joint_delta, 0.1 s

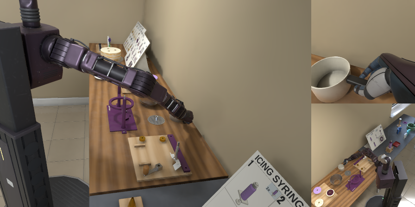R joints 57 72 -99 62 19 6 130, 513 -506 49, 43 44 -79, 71 -70 0, 5, tips 12 26 104, 13 52 105, 5 37 62, -8 34 55, -18 33 50. Torso joints 688. Base. Camera -501 -875 707, 77 41 -48, 52 -85 10

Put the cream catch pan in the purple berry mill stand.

R511504490506498498505495t505535481i507468482m500500497r500500497l501500498
